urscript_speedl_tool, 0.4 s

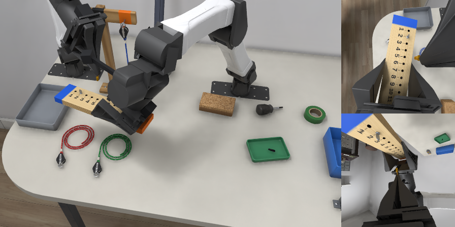R -171 471 562, 54 52 -66, 68 20 71, 1. L -166 551 530, -55 82 15, 41 11 90, 60. Camera 767, 0 74 67, 100 0 0

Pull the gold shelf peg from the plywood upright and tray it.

speedl(in_tool([-0.086, -0.008, -0.038, 0.04, -0.31, -0.08]), a=5) # right
rq_move(255) # right
speedl(in_tool([-0.058, -0.005, 0.046, -0.04, -0.21, -0.07]), a=5) # left
rq_move(86) # left
